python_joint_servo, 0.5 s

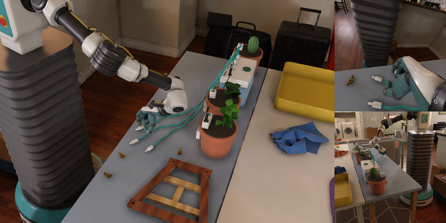R joints -30 71 68 118 -86 -102, 89 -543 858, -40 13 -91, 29 96 1, 15, tips 18 26 106, 18 68 107, 7 44 74, -10 40 66, -22 39 60. Torso joints 451. Base. Camera -732 -1262 1844, 63 45 -63, 60 -80 2
arm.servo_j([-0.525, 1.236, 1.180, 2.059, -1.503, -1.784])
arm.gripper.move(0.015)
arm.move_thumb(0.018, 0.026, 0.106)
arm.move_index(0.018, 0.068, 0.107)
arm.move_middle(0.007, 0.044, 0.074)
arm.move_ring(-0.010, 0.040, 0.066)
arm.move_little(-0.022, 0.039, 0.060)
torso.move(0.451)
base.move(0.000, 0.000, 0.000)

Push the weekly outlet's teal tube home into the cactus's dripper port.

arm.servo_j([-0.582, 1.217, 1.207, 2.052, -1.456, -1.803])
arm.gripper.move(0.014)
arm.move_ring(-0.010, 0.040, 0.065)
arm.move_little(-0.021, 0.039, 0.059)
